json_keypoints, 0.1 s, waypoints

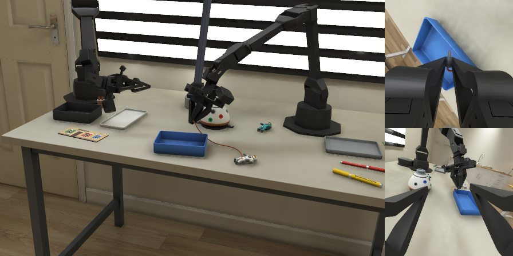R 300 -106 153, 1 100 -4, 95 1 32, 66. L 373 99 79, 34 -34 -88, -67 57 -48, 8. Camera 1594 471 542, -89 -27 -36, -30 95 3
{"right": {"points": [299.4, -225.5, 158.2, 259.6, -105.8, 139.8, 341.1, -105.4, 167.1]}, "left": {"points": [332.6, 139.5, 183.9, 364.3, 106.7, 72.0, 382.6, 90.9, 85.2]}}

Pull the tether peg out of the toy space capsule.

{"right": {"points": [299.2, -225.7, 158.2, 259.4, -106.0, 140.1, 340.9, -105.6, 167.3]}, "left": {"points": [365.1, 112.1, 175.7, 399.4, 76.4, 65.7, 416.2, 65.0, 77.2]}}
